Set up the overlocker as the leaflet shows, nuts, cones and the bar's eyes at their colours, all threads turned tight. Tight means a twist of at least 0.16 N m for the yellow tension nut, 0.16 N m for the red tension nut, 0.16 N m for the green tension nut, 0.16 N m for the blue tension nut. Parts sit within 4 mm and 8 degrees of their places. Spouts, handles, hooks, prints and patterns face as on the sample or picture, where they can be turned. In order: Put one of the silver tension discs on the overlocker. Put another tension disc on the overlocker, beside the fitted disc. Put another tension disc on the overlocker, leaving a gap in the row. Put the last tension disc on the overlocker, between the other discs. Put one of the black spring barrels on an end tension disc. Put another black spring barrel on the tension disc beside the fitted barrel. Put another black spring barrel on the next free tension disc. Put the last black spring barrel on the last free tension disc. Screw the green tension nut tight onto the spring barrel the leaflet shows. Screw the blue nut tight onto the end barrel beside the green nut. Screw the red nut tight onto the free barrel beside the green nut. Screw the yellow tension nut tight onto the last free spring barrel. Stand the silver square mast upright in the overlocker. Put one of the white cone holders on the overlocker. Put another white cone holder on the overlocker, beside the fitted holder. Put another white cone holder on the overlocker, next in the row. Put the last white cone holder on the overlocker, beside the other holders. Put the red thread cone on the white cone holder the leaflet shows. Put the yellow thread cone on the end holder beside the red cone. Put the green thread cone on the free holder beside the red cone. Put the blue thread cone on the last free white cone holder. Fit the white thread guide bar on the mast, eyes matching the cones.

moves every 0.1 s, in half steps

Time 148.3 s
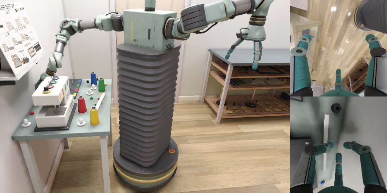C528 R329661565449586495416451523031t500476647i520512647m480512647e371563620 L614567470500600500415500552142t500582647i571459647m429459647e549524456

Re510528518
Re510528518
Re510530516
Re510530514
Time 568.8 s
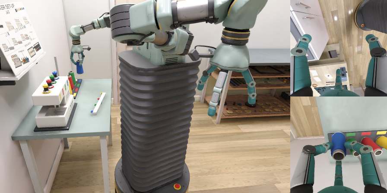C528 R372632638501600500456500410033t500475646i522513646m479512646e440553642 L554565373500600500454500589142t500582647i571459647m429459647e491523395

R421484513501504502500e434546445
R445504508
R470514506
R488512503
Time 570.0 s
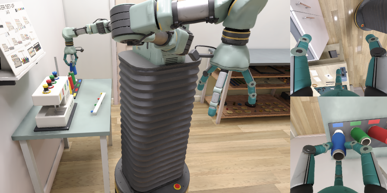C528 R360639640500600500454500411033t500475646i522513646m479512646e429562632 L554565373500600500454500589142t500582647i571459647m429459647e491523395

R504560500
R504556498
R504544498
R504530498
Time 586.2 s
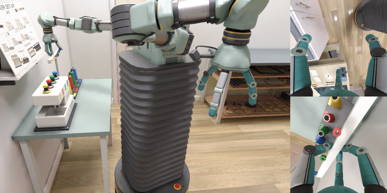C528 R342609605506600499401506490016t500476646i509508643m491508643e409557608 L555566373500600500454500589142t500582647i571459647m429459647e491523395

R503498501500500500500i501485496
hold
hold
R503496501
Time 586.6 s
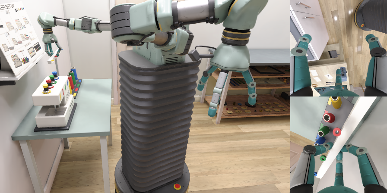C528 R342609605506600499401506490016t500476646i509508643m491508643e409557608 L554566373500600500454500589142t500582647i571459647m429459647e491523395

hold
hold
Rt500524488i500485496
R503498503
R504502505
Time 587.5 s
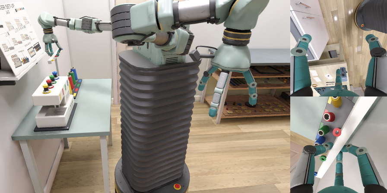C528 R342609606506600500401506490015t500476646i509508643m491508643e409558608 L555566373500600500454500589142t500582647i571459647m429459647e491522395

R503520501
R503524501
R503524501
R503526501
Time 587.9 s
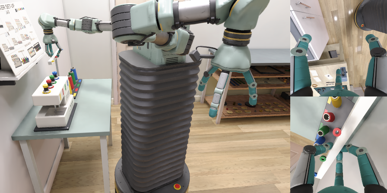C528 R342611605505600500401505490015t500476645i509508642m491508642e409558608 L555566372500600500454500589142t500582647i571459647m429459647e491523395

Rt500525487i500484496m501483495
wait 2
Ri500484495
Rt500526486
hold
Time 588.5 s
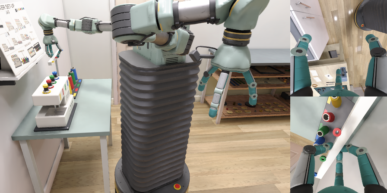C528 R342611605505600500401505490015t500476645i509508642m491508642e409559608 L555566372500600500454500589142t500582647i571459647m429459647e491523395

R502516504t500527486i499483495m502482495
R502518504t500528485i498482494m503481494
R503520503t500528484m503481493
R503520503
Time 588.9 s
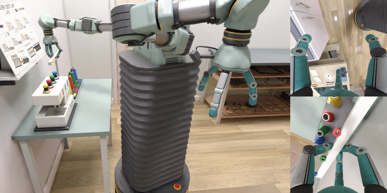C528 R342612605505600500401505490015t500476645i509508642m491508642e409559608 L555566372500600500454500589142t500582647i571459647m429459647e491523395

R503522503
R503522503
R503522503t500526488i481487484m519486484
Ri481486484
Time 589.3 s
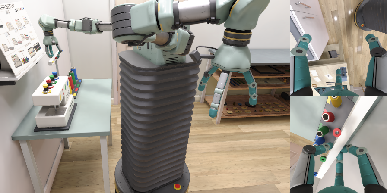C528 R342613605505600500401505490014t500477645i507508641m493509642e409559608 L555566372500600500454500589142t500582647i571459647m429459647e491523395

Rt500527488i481486484m519485484
Rt500526487m519484484
hold
Rt500525488i483485486m517484485
R502516504t500517493i488489491m512489491
R502510504t500505498i496497498m504496498
R502504504t500499500i501500500m499500500
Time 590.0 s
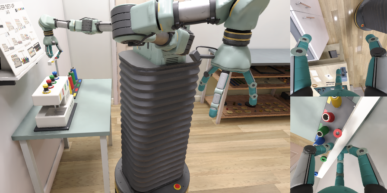C528 R342613605506600500401506490015t500477645i507510641m494510641e409559608 L555566372500600500454500589142t500582647i571459647m429459647e491523395

Rt500498500i502501500m498501500
Rt500497500i503501500m497501500
Rt500496500i505502501m495502501
Rt500491501i516506504m484506504
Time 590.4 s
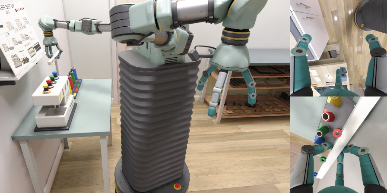C528 R342614606506600500401506490022t500473645i510511642m490512642e409560608 L554565373500600500454500589142t500582647i571459647m429459647e491523395

Rt500491501i516505504m484505504
Rt500496502i514504504m486503504
Rt500500501m492501502
R504496498t500500501i506501501m494501501
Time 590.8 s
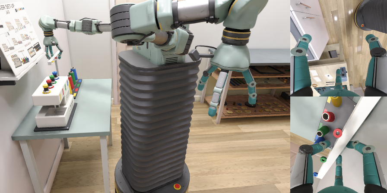C528 R342614606506600500401506490046t500467647i526516646m474516646e409560608 L554565373500600500454500589142t500582647i571459647m429459647e491522395

R504484498t500491500i511505501m489506501
R504468498t500482500i518509501m482510501
R506450500t500476500i522512500m478512500
R513442501
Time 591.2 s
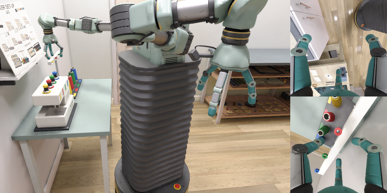C528 R342609606506600500401506490086t500448647i544525647m456525647e409558609 L554565373500600500454500589142t500582647i571459647m429459647e491522395

R528440504498500501500
R545446505
R571454509
R596464512
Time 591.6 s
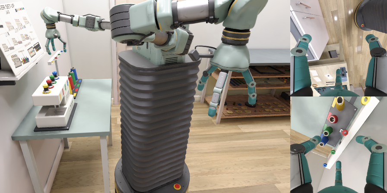C528 R349601606505600500401505490099t500442647i550529646m450529646e414555616 L554565373500600500454500589142t500582647i571459647m429459647e491522395

R617472516
R628478516
R618482514501500497500
R598488511
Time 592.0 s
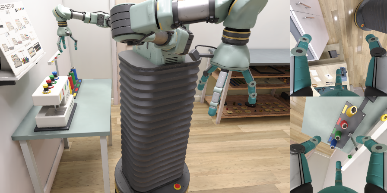C528 R369597609505600500401505490100t500442647i550529646m450529646e429552634 L555565373500600500454500589142t500582647i571459647m429459647e491522395

R565492505
hold
hold
hold
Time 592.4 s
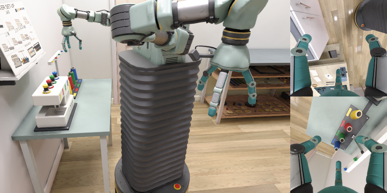C528 R374597610506600501401506490100t500442647i550529646m450529646e434550638 L554565373500600500454500589142t500582647i571459647m429459647e491523395

hold
hold
hold
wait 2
R500496500
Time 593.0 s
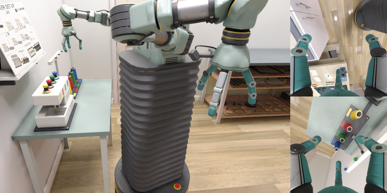C528 R374597610506600500401506490100t500442647i550529646m450529646e434550638 L554565373500600500454500589142t500582647i571459647m429459647e491523395

hold
hold
R503498501
hold
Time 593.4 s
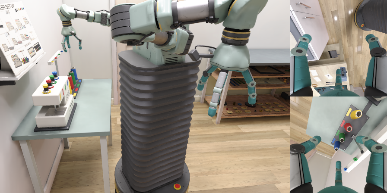C528 R374597610506600500401506490100t500442647i550529646m450529646e434550638 L554565373500600500454500589142t500582647i571459647m429459647e491523395

hold
hold
hold
hold
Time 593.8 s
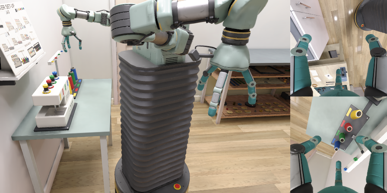C528 R374597610506600500401506490100t500442647i550529646m450529646e434550638 L554565373500600500454500589142t500582647i571459647m429459647e491523395

hold
hold
hold
hold
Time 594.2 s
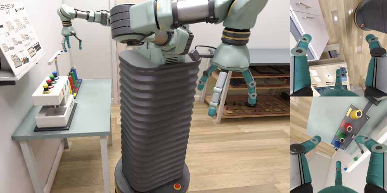C528 R374597610506600500401506490100t500442647i550529646m450529646e434550638 L554565373500600500454500589142t500582647i571459647m429459647e491523395

done
